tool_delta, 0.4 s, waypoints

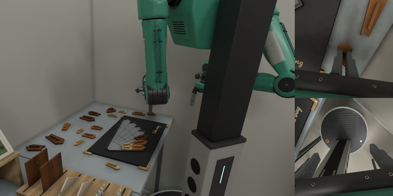R 323 382 997, -13 99 -8, 86 16 48, 110. L 53 509 1131, 0 100 0, 13 0 99, 7. Base. Camera 561, 2 34 94, 100 -7 0

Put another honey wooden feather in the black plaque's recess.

R500500500500500500500 L515432480500500564499 B500500500
